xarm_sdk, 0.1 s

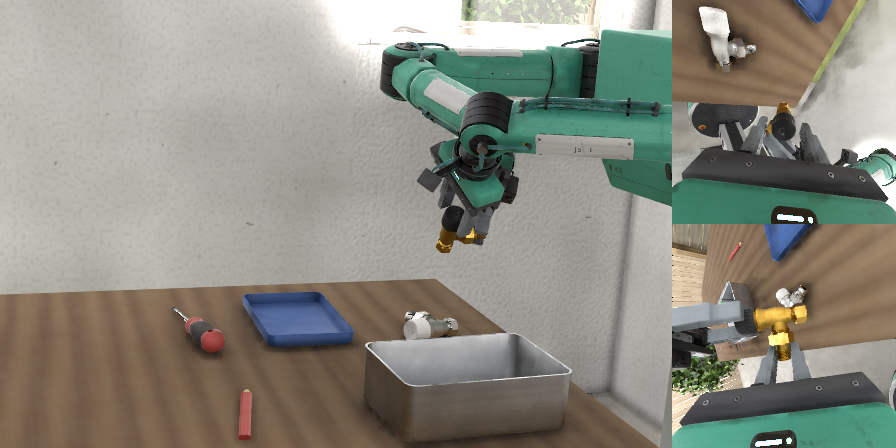R 573 153 143, 46 58 -68, -19 -68 -71, 20. L 631 171 178, -17 -62 -77, 17 -79 59, 48. Camera 1487 1618 558, -40 -88 -24, -91 40 6
right.set_servo_cartesian([572.8, 152.7, 143.2, -133.8, -11.5, -27.5])
right.set_gripper_position(152)
left.set_servo_cartesian([630.9, 171.4, 177.9, 142.4, 14.0, 1.8])
left.set_gripper_position(373)

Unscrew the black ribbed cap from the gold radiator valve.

right.set_servo_cartesian([572.6, 152.6, 143.9, -133.7, -11.6, -27.5])
right.set_gripper_position(0)
left.set_servo_cartesian([630.5, 170.9, 177.8, 140.7, -3.3, -19.5])
